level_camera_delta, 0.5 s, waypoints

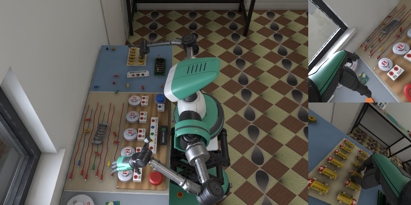R -145 1545 1757, -9 100 0, 5 0 100, 2, tips 15 34 124, 16 58 125, 6 44 72, -10 40 64, -21 39 57. L -177 1318 688, 0 100 0, 95 0 -31, 96, tips 15 12 123, 21 -106 124, 4 -106 125, -13 -107 122, -28 -104 102. Base. Camera 1563, -3 77 64, 100 4 0

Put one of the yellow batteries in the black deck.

R528444467495500504498t500505499i501495499m500500495r500500495l500501496 L500500500 B500500500
